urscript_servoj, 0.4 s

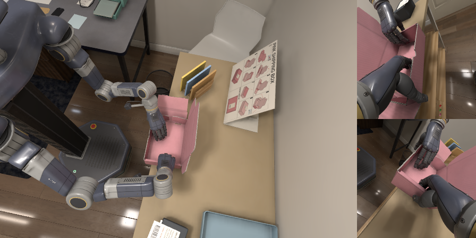R joints 19 59 -43 50 72 -94 -80, 568 -121 811, 0 -1 -100, -12 99 -1, 4, tips 15 47 122, 21 66 124, 4 66 123, -12 65 119, -28 70 109. L joints -7 25 -4 95 25 -94 -39, 481 60 800, -2 5 -100, -56 83 5, 96, tips 16 8 123, 21 -106 124, 4 -106 126, -13 -107 122, -28 -104 102. Torso joints 507. Base. Camera 612 -302 1753, -2 42 -91, 98 19 7
servoj([0.3348, 1.0253, -0.7469, 0.8785, 1.2565, -1.6327, -1.3979]) # right
rq_move(245) # right
set_thumb([0.015, 0.047, 0.122]) # right
set_index([0.021, 0.066, 0.124]) # right
set_middle([0.004, 0.066, 0.123]) # right
set_ring([-0.012, 0.065, 0.119]) # right
set_little([-0.028, 0.070, 0.109]) # right
servoj([-0.1137, 0.4334, -0.0639, 1.6626, 0.4309, -1.6380, -0.6794]) # left
rq_move(0) # left
set_thumb([0.016, 0.008, 0.123]) # left
set_index([0.021, -0.106, 0.124]) # left
set_middle([0.004, -0.106, 0.126]) # left
set_ring([-0.013, -0.107, 0.122]) # left
set_little([-0.028, -0.104, 0.102]) # left
set_torso([0.507])
set_base([0.000, 0.000, 0.0000])

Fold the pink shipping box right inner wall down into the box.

servoj([0.3312, 1.0238, -0.7454, 0.8895, 1.2642, -1.6327, -1.3895]) # right
rq_move(254) # right
set_thumb([0.021, 0.076, 0.106]) # right
set_index([0.020, 0.052, 0.119]) # right
set_middle([0.004, 0.062, 0.122]) # right
set_ring([-0.012, 0.061, 0.118]) # right
servoj([-0.1232, 0.4960, -0.0774, 1.6563, 0.4191, -1.7381, -0.6429]) # left
rq_move(33) # left
set_thumb([0.016, -0.006, 0.126]) # left
set_index([0.021, -0.102, 0.125]) # left
set_middle([0.004, -0.104, 0.126]) # left
set_ring([-0.013, -0.101, 0.122]) # left
set_little([-0.028, -0.100, 0.104]) # left
set_base([0.000, 0.000, -0.0001])
